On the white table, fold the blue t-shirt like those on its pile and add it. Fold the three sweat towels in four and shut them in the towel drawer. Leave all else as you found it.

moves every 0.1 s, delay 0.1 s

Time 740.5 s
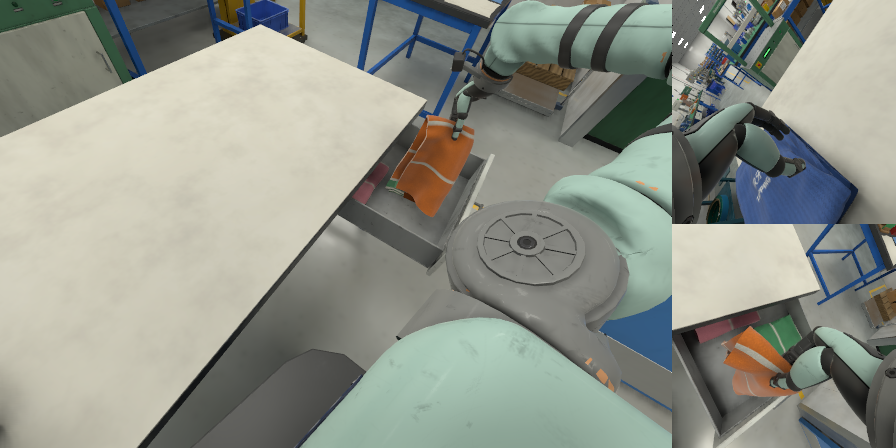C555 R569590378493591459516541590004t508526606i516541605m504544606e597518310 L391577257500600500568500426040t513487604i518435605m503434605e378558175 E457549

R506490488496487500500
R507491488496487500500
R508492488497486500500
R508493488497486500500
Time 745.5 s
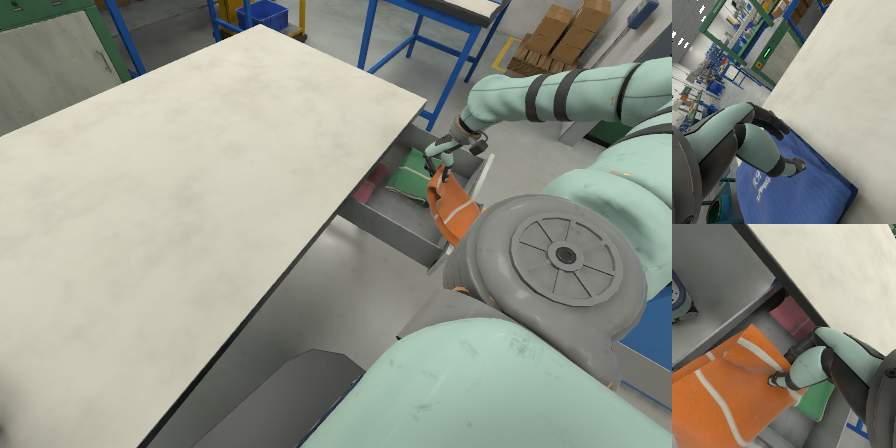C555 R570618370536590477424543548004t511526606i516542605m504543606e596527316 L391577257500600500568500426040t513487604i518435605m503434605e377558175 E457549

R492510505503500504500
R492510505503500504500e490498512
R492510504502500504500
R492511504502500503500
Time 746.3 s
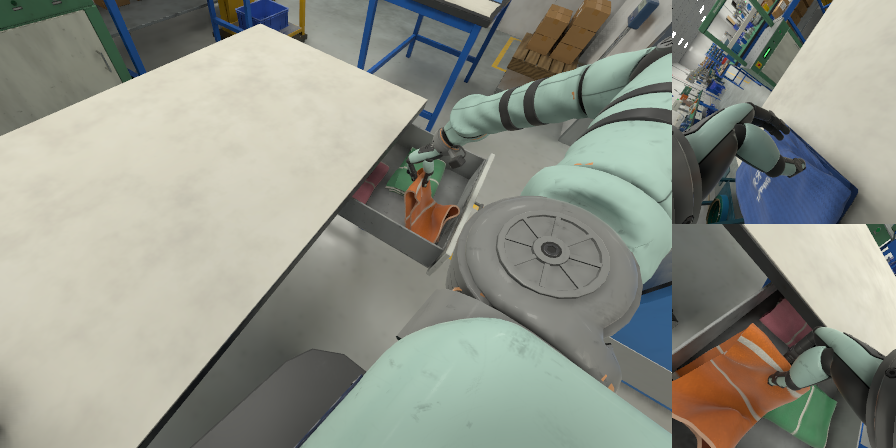C555 R563629375527595483420532551004t511526606i516542605m504543606e590528324 L391577257500600500568500426040t513487604i518435605m503434605e378558175 E457549

R493511504503500503500
R493511504503500504500
R493511503503500504500i500486494e494509509
R493510502502500504500e497510506
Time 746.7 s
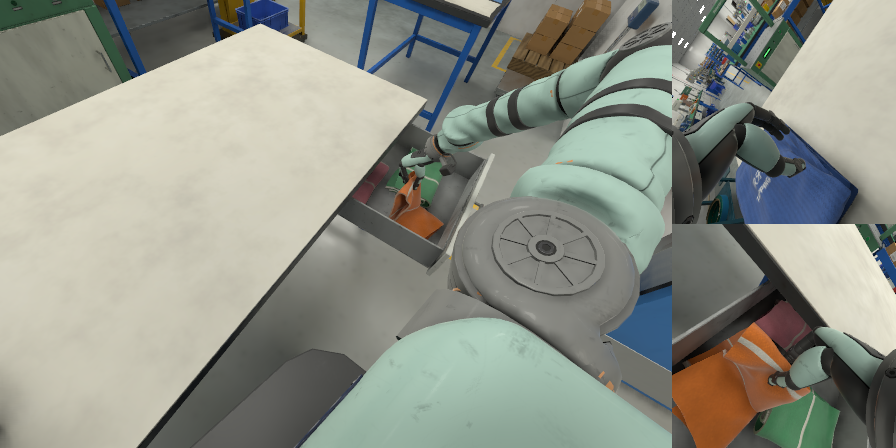C555 R560635377522597486419526552004t511526606i516542605m504543606e586530329 L391577257500600500568500426040t513487604i518435605m503434605e378558175 E457549

R494509502502500504500e501512503
R494510503503500504500e506518500
R495511502503500504500e507520499
R494512502503500504500e506521499
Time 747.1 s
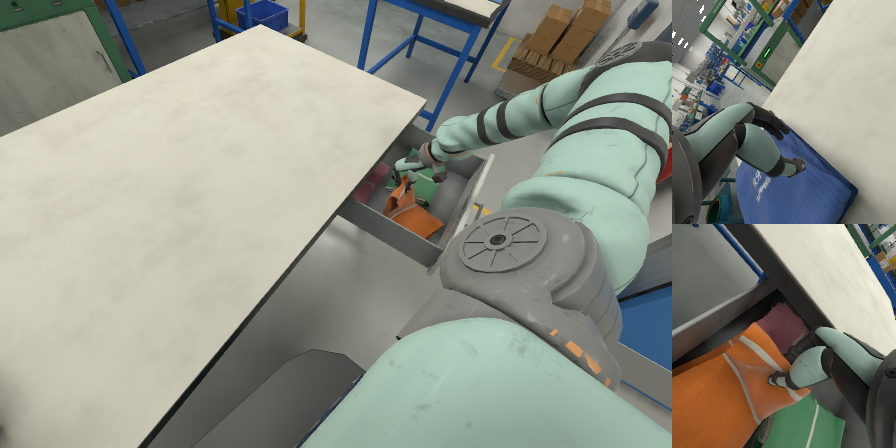C555 R556640379517598489417520553004t512526606i517542605m504543606e586536330 L391577257500600500568500426040t513487604i518435605m503434605e378558175 E457549

R494512503503500505500e506522498
R494512503503500505500e505522498
R494512503504500504500e504520499
R494512503504500504500e504523498
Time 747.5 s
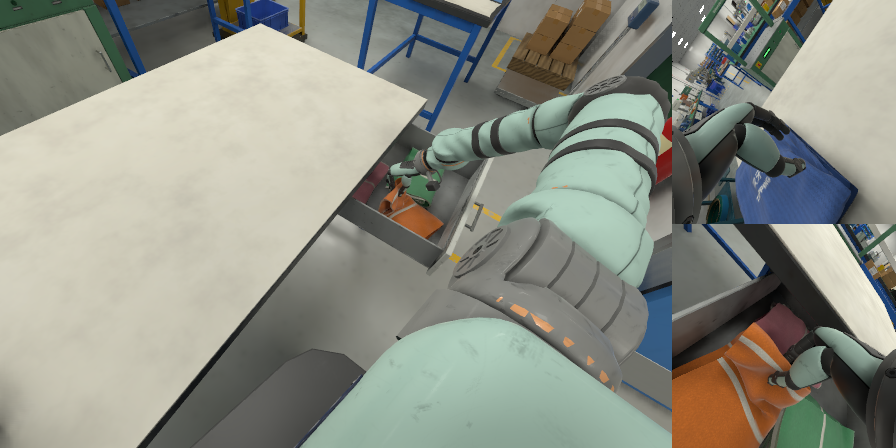C555 R554646381510599493416512553004t512526606i517542605m504543606e589545329 L391577257500600500568500426040t513487604i518435605m503434605e378558175 E457549

R493512503503500504500e504523496
R494513503502500503500e502524497
R494513503502500503500e501524497
R493512503502500503500e500522497
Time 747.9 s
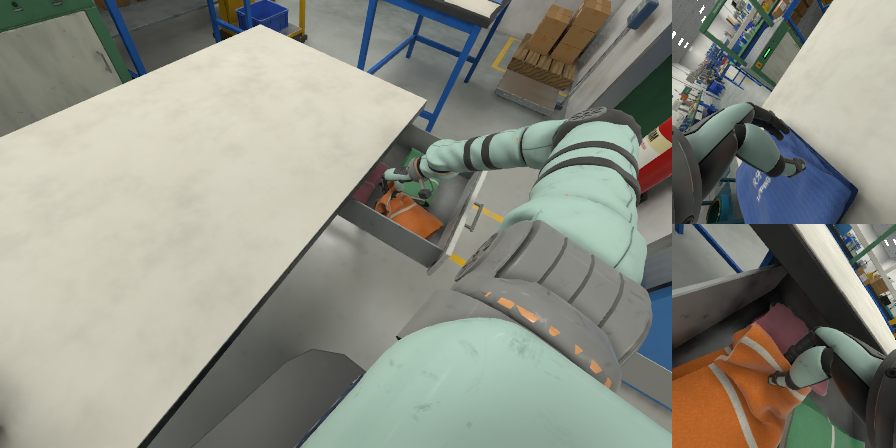C555 R551653383504600497416505553004t512527606i517543606m504543606e590555328 L391577257500600500568500426040t513487604i518435605m503434605e378558175 E457549

R494510502502500502500e500519496
R496509501502500502500e499517497
R497506501e498514499
R497504501501500501500
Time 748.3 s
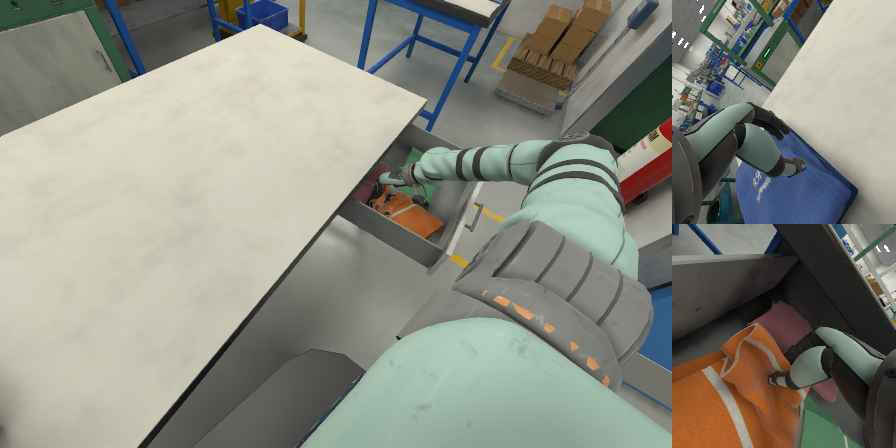C555 R548658385501600499415501553004t512527606i517543606m504543606e590564327 L391577257500600500568500426040t513487604i518435605m503434605e378558175 E457549

hold
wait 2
R500501499
hold
R501499498499499499500
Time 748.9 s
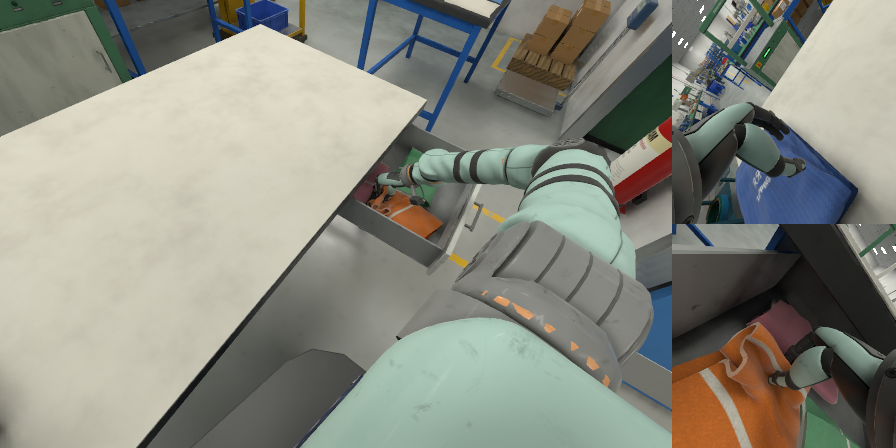C555 R547659385500600500416500554004t512527606i517543606m504544606e590565327 L391577257500600500568500426040t513487604i518435605m503434605e378558176 E457549

R502496497498498497500
R503494497497496495500
R505492496496495494500e498491503
R505492496496496493500e497492504
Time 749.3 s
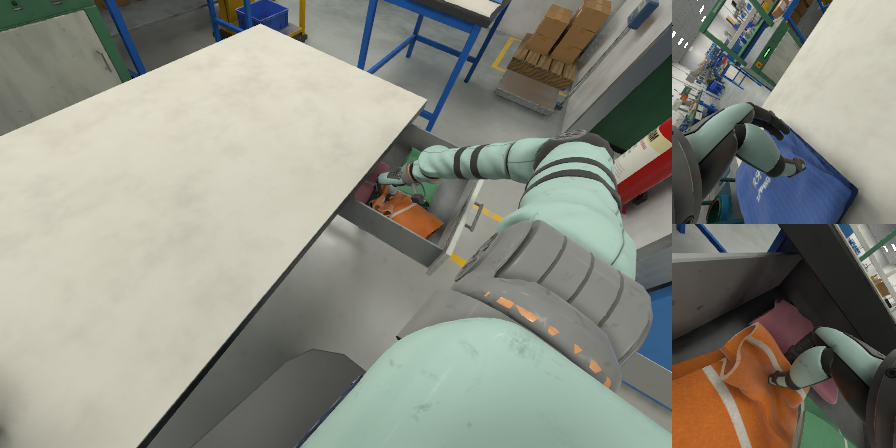C555 R548658384505600497414506551004t512527606i517543606m504544606e589562328 L391577257500600500568500426040t513487604i518435605m503434605e378558175 E457549

R504493496496496492500e495493506
R502495497496495492500
R501497498495495491500
R501498499495496491500
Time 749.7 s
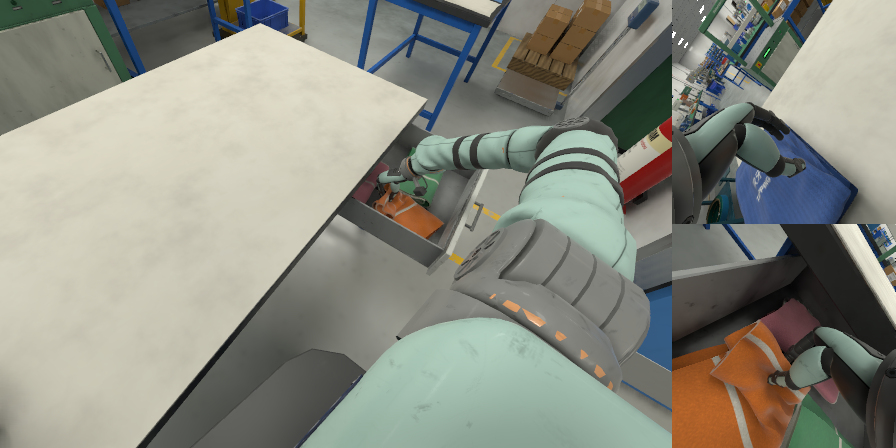C555 R550655383517598492412519544004t512527606i517542606m504543606e588559330 L391576257500600500568500426040t513487604i518435605m503434605e378558175 E457549

R501500499496496491500
R500501499497496492500
R499501499497497493500
R500501499498498494500
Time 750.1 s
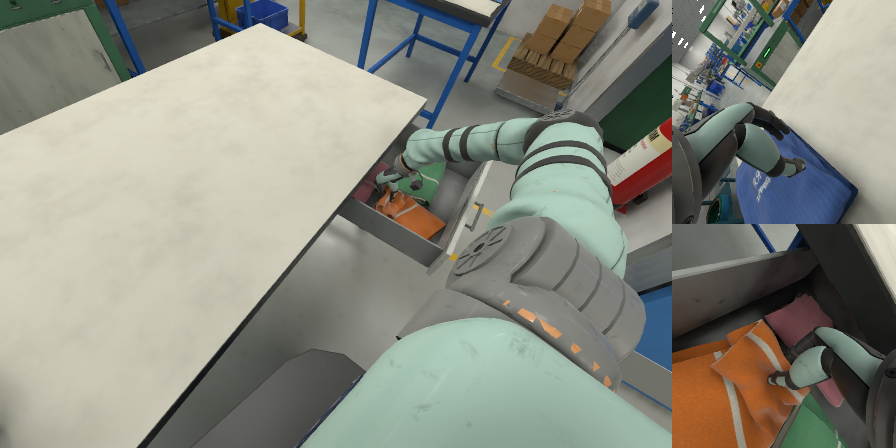C555 R551656383530594487413533537004t512526606i517542605m504543606e584559333 L391576257500600500568500426040t513487604i518435605m503434605e378558175 E457549

R500501499499498496500
hold
hold
R501496498
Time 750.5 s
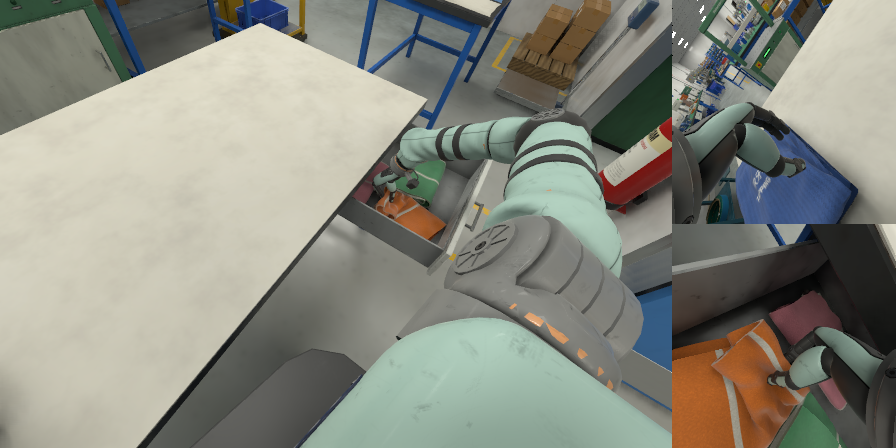C555 R551657383536592486414539534004t512526606i517542605m504543606e582560334 L391576257500600500568500426040t513487604i518435605m503434605e378558175 E457549

R502494498500501499500
R504492497499501499500
R505490496499501498500
R505487496499501498500
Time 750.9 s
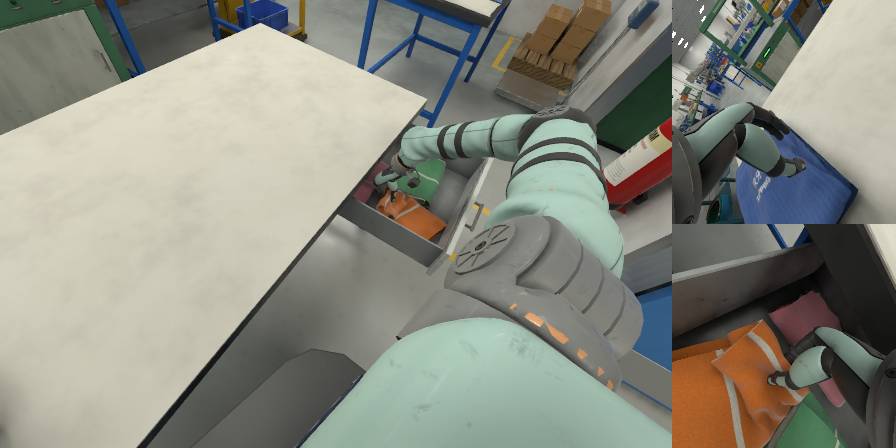C555 R552655382537592485415540534004t512526606i517542605m504543606e583557334 L391576257500600500568500426040t513487604i518435605m503434605e378558175 E457549

R505486495499501498500
R506486495499501498500
R506487496499501498500
R505486496499501497500
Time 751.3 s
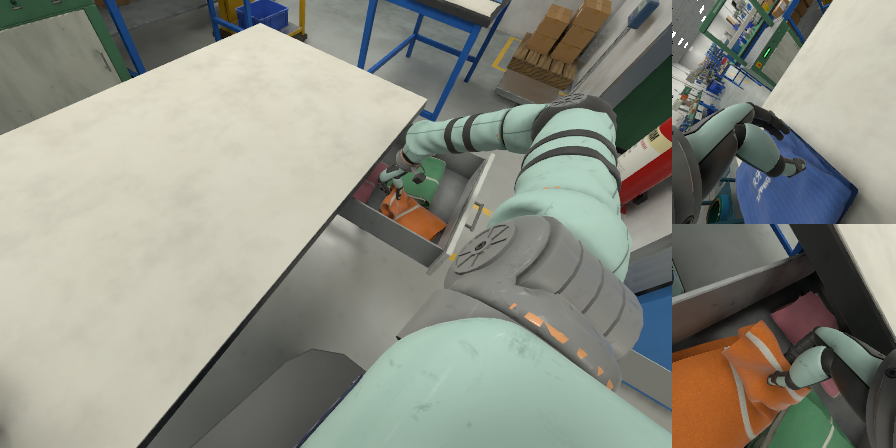C555 R554650380539590484417543535004t512526606i517542605m504542606e584552333 L391576257500600500568500426040t513487604i518435605m503434605e378558175 E457549

R504486496499501497500
R504486497498501498500
R504486497498501497500
R504486496499501497500
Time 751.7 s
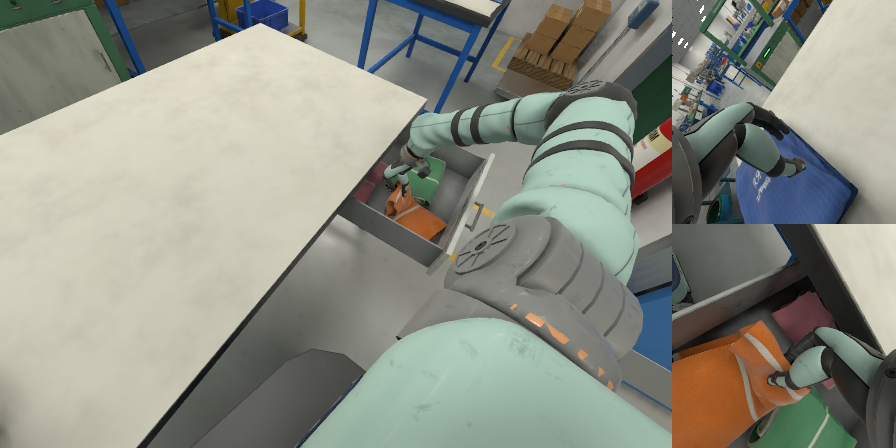C555 R557645379542589481419546536004t512526606i517542605m504542606e585547333 L391576257500600500568500426040t513487604i518435605m503434605e378558175 E457549

R505485497499501497500
R504485497498502497500
R503485497498502497500
R503486496498501497500
